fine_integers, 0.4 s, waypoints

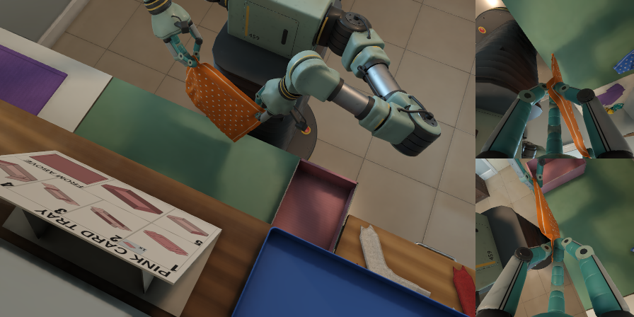R 345 -115 337, 11 54 -83, 60 -71 -38, 0, tips 0 -6 146, 11 0 148, 4 5 143. L 356 92 249, 5 -37 -93, 100 7 2, 0, tips 0 9 148, 5 -3 148, -5 -4 149. Base. Camera 876 246 1191, -36 -15 -92, -44 90 3
34473,-11468,33690,-24808,-7829,-3844,0,0,-577,14637,1086,44,14802,428,462,14265,35593,9220,24930,19283,20652,-3453,0,0,896,14850,476,-335,14769,-540,-405,14896,0,0,0

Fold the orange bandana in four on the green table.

32308,-11800,30776,-22817,-10221,-4399,3532,0,1910,12939,-2501,-1455,11875,2474,-1409,12058,32677,10333,26495,20777,21581,-1796,4236,0,-2065,12863,-2745,1603,11741,3033,1756,11607,1,2,4
